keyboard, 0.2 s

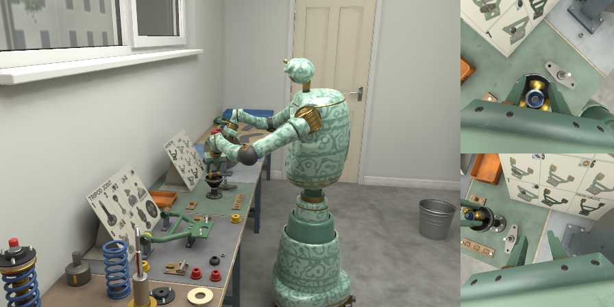R -47 623 2195, -46 87 -17, -34 0 94, 40. L -93 695 1984, -14 90 41, 94 -1 34, 46. Base. Camera 838, 0 29 96, 100 0 0

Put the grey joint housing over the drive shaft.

L> r18
